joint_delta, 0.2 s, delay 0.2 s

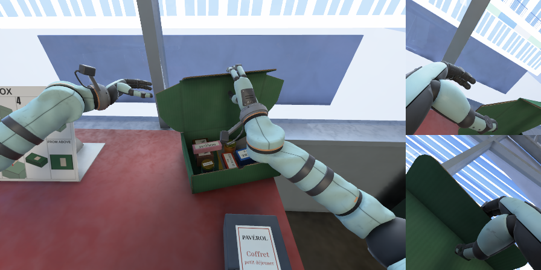R joints 66 35 -38 96 -30 -45 97, 704 -57 1080, 94 26 -21, 20 6 98, 48, tips 12 15 105, 18 78 105, 3 72 106. L joints 69 63 -34 89 91 -34 89, 698 178 1065, 26 -94 -23, -96 -28 5, 65, tips 13 0 105, 17 -78 105, 3 -78 105. Torso joints 156. Base. Head 2 24. Camera 216 4 1280, 79 3 -62, 3 -100 -1

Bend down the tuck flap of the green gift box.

R500500500500500501500496t500504500i500500500m499499500 L663492437423607272520501t500500500i500500500m500500500 B500500500 E501500
